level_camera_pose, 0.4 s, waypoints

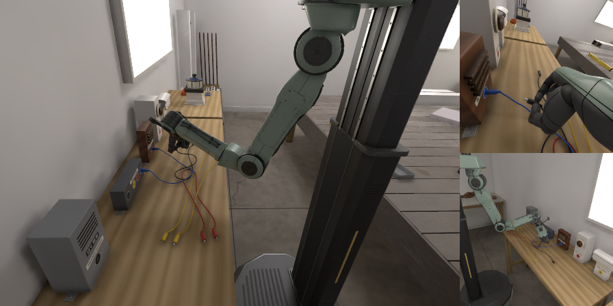R -239 559 1010, -31 94 15, 42 0 91, 0, tips 23 42 128, 25 67 131, 8 54 76, -14 52 67. Base. Camera 627, 2 49 87, 100 -4 0
R440640503469594515542500591000t500500500i500500500m500500500r500500500 B500500500

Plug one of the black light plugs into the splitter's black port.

R438640477467594509528500596000t501508497i501491496
